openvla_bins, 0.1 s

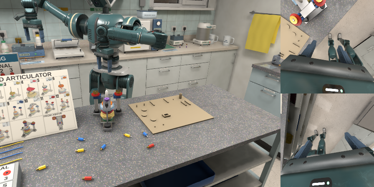R -657 -338 1271, -3 90 43, -92 -20 35, 110. L -203 -142 1157, -3 90 44, -79 -29 54, 70. Base. Camera 600, 3 -90 -43

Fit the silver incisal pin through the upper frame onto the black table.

done
